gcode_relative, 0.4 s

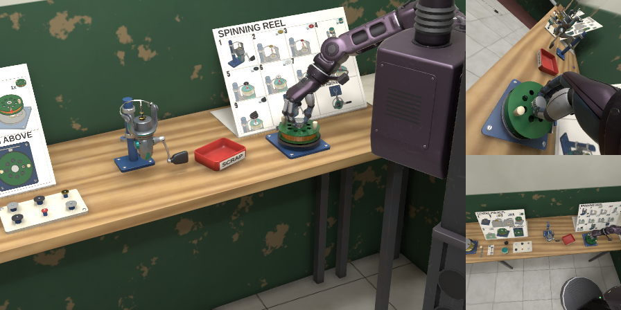R 508 -229 831, 0 0 -100, 54 84 0, 17, tips 13 24 105, 19 54 106, 5 53 105, -9 36 47, -18 35 43. Base. Camera -490 1082 1620, 60 -64 -48, -73 -68 -2

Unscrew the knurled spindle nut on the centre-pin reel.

G91 G1 X0.4 Y0.1 Z-0.1 A0.2 B0.3 C41.3 S2.0
M100 (thumb) 1.0 5.8 -3.9
M100 (index) -0.2 -2.9 -1.7
M100 (middle) -0.2 -3.3 -1.3
